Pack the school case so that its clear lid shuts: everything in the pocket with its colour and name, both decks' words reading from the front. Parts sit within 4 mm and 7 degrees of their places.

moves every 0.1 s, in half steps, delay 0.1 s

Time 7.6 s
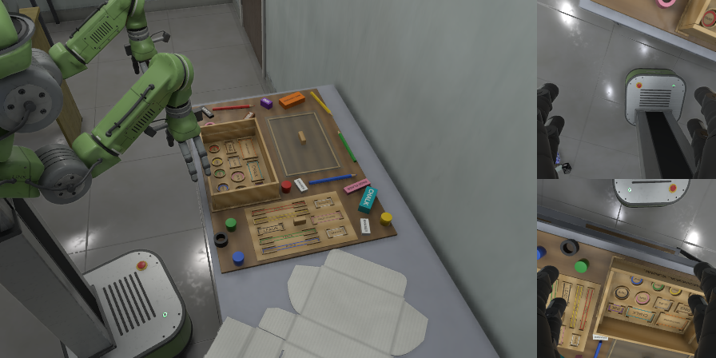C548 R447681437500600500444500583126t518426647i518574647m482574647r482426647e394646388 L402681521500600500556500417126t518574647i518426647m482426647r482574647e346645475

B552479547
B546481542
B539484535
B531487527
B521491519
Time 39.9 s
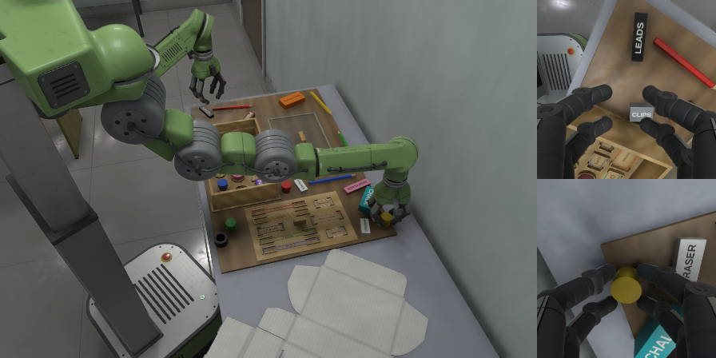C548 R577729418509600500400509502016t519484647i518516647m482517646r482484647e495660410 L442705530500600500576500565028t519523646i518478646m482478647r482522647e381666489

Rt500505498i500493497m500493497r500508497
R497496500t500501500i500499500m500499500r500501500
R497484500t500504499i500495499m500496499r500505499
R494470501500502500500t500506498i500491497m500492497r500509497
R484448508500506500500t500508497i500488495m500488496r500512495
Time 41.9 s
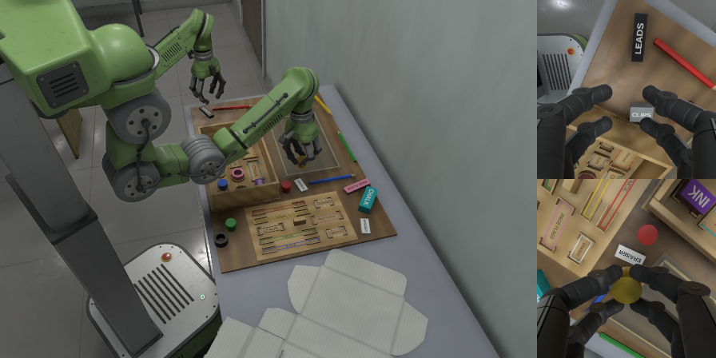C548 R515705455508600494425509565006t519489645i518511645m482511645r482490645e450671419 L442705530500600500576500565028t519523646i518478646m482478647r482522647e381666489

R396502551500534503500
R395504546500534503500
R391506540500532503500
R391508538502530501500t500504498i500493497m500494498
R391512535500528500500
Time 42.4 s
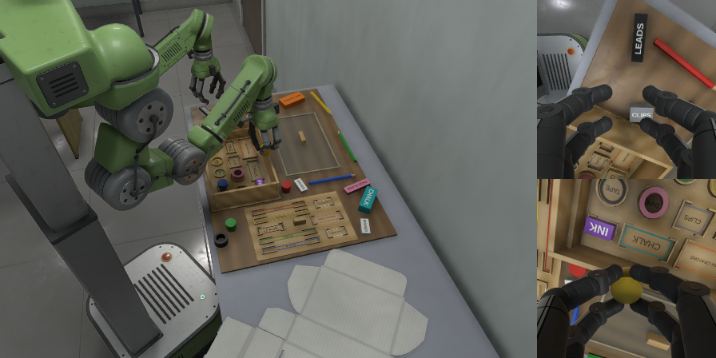C548 R485706469505600493450509586006t519489645i518511645m482511645r482490645e436670416 L442705530500600500576500565028t519523646i518478646m482478647r482522647e381666489

R392518533499528502500
R393524532500526503500
R397532527500522503500t499505498i500491496m500492497r500508497
R413544519500518503500e486526492
R436552512502514501500r500509496e489530492 Le502500501
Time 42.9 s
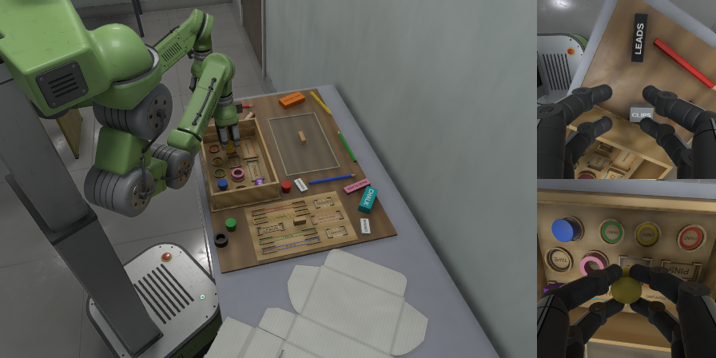C548 R459712477504600491469509595005t519489645i518511645m482511645r482490645e431672414 L442705530500600500576500565028t519523646i518478646m482478647r482522647e381666489

R464546505502510501500
R484532501e496512495
R496516499t500506498e500500497
Re500500500
R498502499
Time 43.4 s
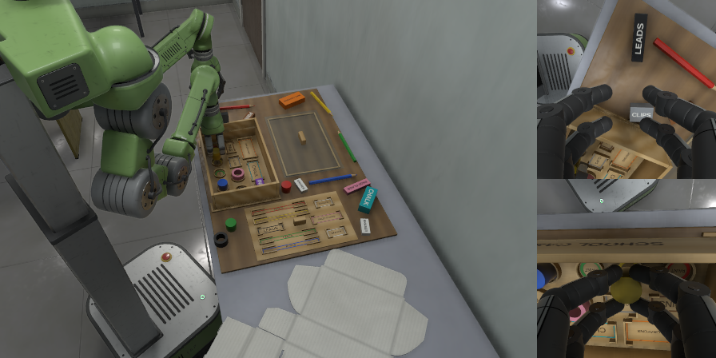C548 R450722479502600491477509597005t519489645i518510645m482511645r482490645e429677412 L442704530500600500576500565028t519523646i518478646m482478647r482522647e381666489

R498500499t500505498r500508497
R498500499t500504498i500493497m500494497r500507497
R498506496503500500500i500494498m500494498r500506498
R498514496505500496500t499503499m500495498
R498520496t499504499m500494498
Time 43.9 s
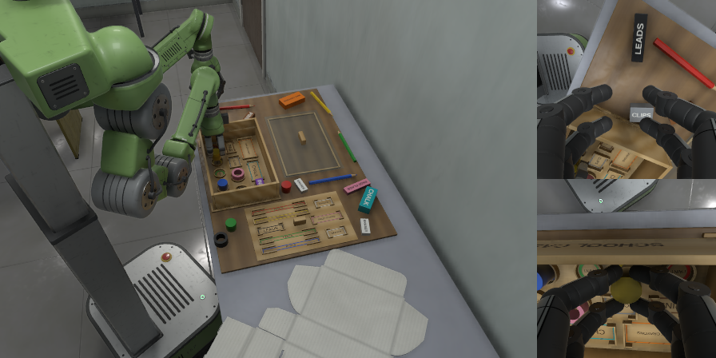C548 R450723479502600492477508597005t519489645i518511645m482511645r482490645e429678412 L442705530500600500576500565028t519523646i518478646m482478647r482522647e381666489

R498520499i500493497r500507497
R498516499
R500510500t500503499i500495498m500496498r500505498
Rt500502499i500496499m500497499r500503499
Rt500501499i500498499m500498499r500502499
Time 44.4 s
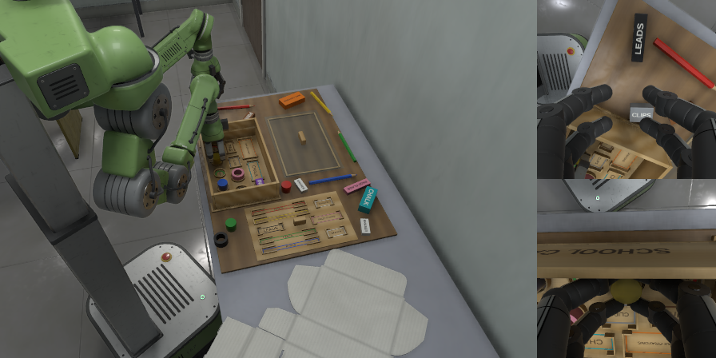C548 R450727479504600494477507597006t519489646i518511645m482511645r482489645e429682410 L442705530500600500576500565028t519523646i518478646m482478647r482522647e381666489

Rm500499499
hold
Rt500504499i500494498m500495498r500506498
Rt500506498i500491497m500491497r500509497
R500500497i500490496r500509496
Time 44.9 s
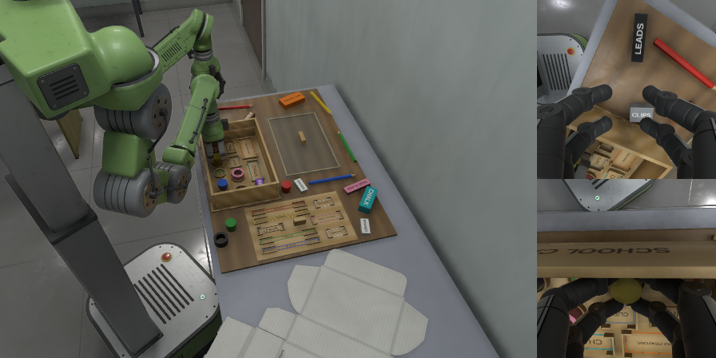C548 R450727479504600494477507597006t519489645i518511645m482511645r482489645e429682410 L442705530500600500576500565028t519523646i518478646m482478647r482522647e381666489

R500502497
Rt499504498i500493497m500494498r500507497
Rt499503499i500495498m500496498r500505498
Rt499502499r500504498
hold
Rt500501499i500498499m500498499r500502499 Lt500506500i500494500m500494500r500506500
Rt500501500i500499500m500500501r500501500 L498496499t500511500i500488500m500488500r500512500
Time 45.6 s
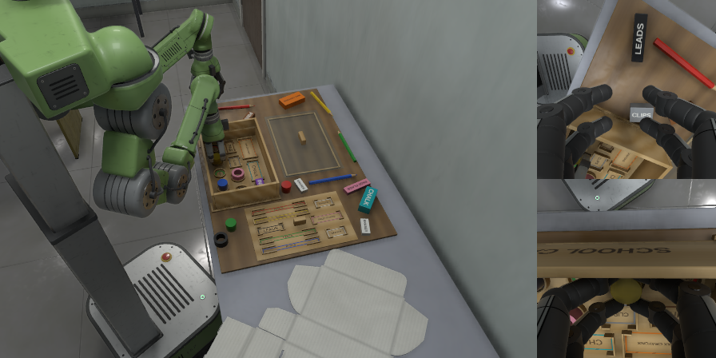C548 R450728479504600494477507597006t519489645i518511645m482511645r482489645e429682410 L442705530500600500576500565028t519523646i518478646m482478647r482522647e381666489

Rt500499500i500501500m500501500r500499500
Rt500498500i500502500m500502500r500499500 L500496497r500507500
Rt500498500i500502500m500502500r500498500
Rt500497500i500503500m500503500r500497500
Rt500491501i500509501m500509501r500491501
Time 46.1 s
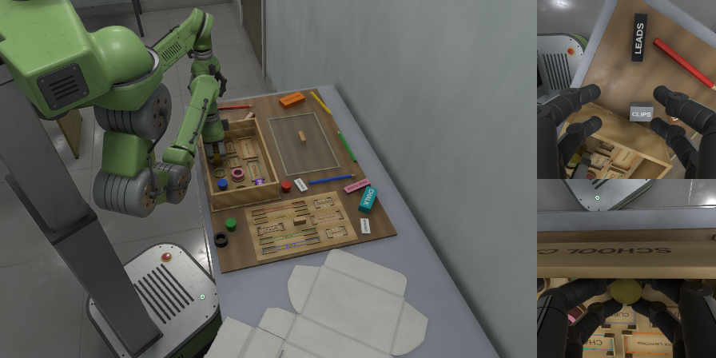C548 R450728479504600494477507597010t519487645i518513645m482513645r482487645e429682410 L442704530500600500576500565051t519533646i518466646m482466647r482534647e381665489

Ri500511501m500511501r500489501
Ri500508501m500507501r500493501
Ri500503501
hold
hold
R498492499
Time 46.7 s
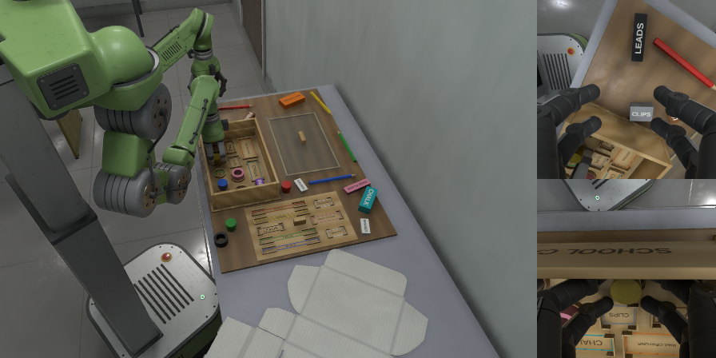C548 R450728479504600494477507597028t519478646i518523647m482522646r482478646e429682410 L442704530500600500576500565051t519533646i518466646m482466647r482534647e381665489

R498482499
R502464497500498500500 L502500497
R509444494500496500500 L512502494
R527438488500494500500 L528504489
R555444477500490500500 L546506482
